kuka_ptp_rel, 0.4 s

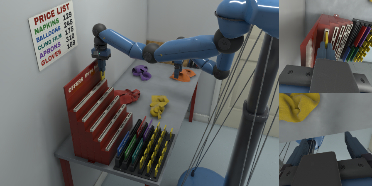R joints 24 -4 118 0 -114 -23, 371 -342 212, 0 0 -100, 0 -100 0, 94. L joints -11 61 44 0 -105 -78, 721 88 388, 1 0 -100, -100 0 -1, 5. Torso joints 845. Base. Camera 66 1286 1097, 28 -79 -54, -94 -34 1

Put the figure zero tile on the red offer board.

L: PTP_REL {A1 -0.04, A2 -0.35, A3 -0.01, A4 0.00, A5 0.36, A6 0.04}
L: GRIP(0.0)
